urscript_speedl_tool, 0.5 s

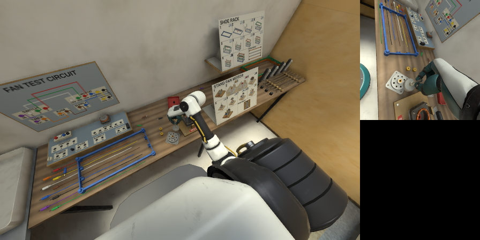R -30 594 398, 1 100 0, -98 1 20, 0, tips 15 37 124, 18 54 125, 6 44 64, -10 41 57, -22 41 52. Base. Head -29 55. Camera 1553, 0 82 57, 100 0 0

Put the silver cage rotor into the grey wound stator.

speedl(in_tool([-0.168, -0.105, -0.074, 0.00, 0.00, 0.07]), a=5)
rq_move(255)
set_thumb([0.003, 0.001, 0.000])
set_index([0.000, 0.000, 0.000])
set_middle([0.000, 0.000, 0.000])
set_ring([-0.002, 0.002, -0.002])
set_little([0.000, 0.000, 0.000])
set_base([0.000, 0.000, 0.000])
set_head([0.00, 0.00])
